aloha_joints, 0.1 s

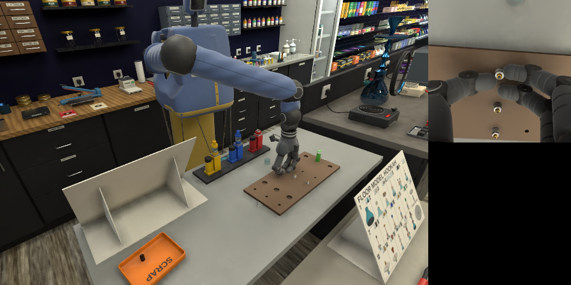R joints 101 9 -114 95 -67 9 72, 741 87 14, 0 0 -100, -23 97 0, 4, tips 0 -15 158, 15 14 160, -15 8 159. Torso joints 688. Base. Camera 1379 -538 640, -80 37 -48, 44 89 -5
[1.763, 0.165, -1.997, 1.654, -1.164, 0.152, 1.252, 0.03, 0.000, -0.015, 0.158, 0.015, 0.014, 0.160, -0.015, 0.008, 0.159, 0.688, 0.000, 0.000, 0.000]

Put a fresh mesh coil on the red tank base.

[1.761, 0.164, -1.998, 1.654, -1.163, 0.151, 1.253, 0.02, 0.000, -0.014, 0.158, 0.015, 0.012, 0.159, -0.015, 0.011, 0.159, 0.688, 0.000, 0.000, 0.000]
